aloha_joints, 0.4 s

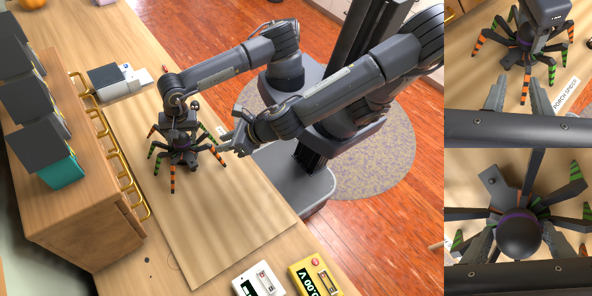R joints -49 75 -74 64 -130 -79 -73, 590 -37 85, 0 0 -100, 90 -44 0, 69. L joints -13 19 -8 111 -143 -25 -80, 516 92 166, 44 -55 -71, -78 -63 0, 30. Torso joints 514. Base. Camera 769 497 821, -31 -49 -82, -85 53 0
[-0.229, 0.332, -0.135, 1.943, -2.497, -0.440, -1.404, 0.28, -0.852, 1.311, -1.296, 1.118, -2.267, -1.374, -1.268, 0.63, 0.514, 0.000, 0.000, 0.000]

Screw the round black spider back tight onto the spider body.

[-0.229, 0.332, -0.135, 1.944, -2.497, -0.439, -1.404, 0.28, -0.820, 1.230, -1.139, 1.117, -2.427, -1.307, -2.137, 0.63, 0.514, 0.000, 0.000, 0.000]
